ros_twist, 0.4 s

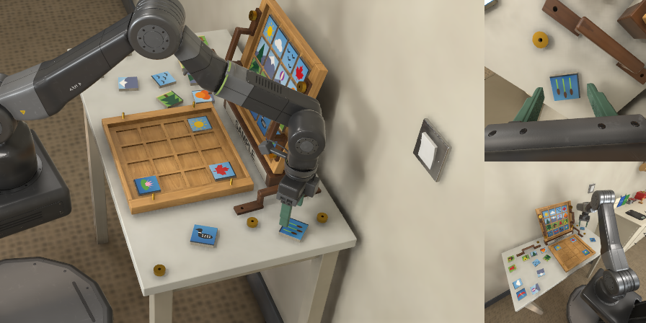R 571 -436 880, -1 1 -100, 85 52 0, 66. Base. Camera -175 -1270 2019, 43 60 -67, 85 -52 8

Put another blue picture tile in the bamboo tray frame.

twist: {linear: {x: 0.021, y: -0.022, z: -0.050}, angular: {x: -0.01, y: 0.00, z: 0.12}}
gripper: {position: 0.066}
cmd_vel: {linear: {x: 0.000, y: 0.000}, angular: {z: 0.000}}
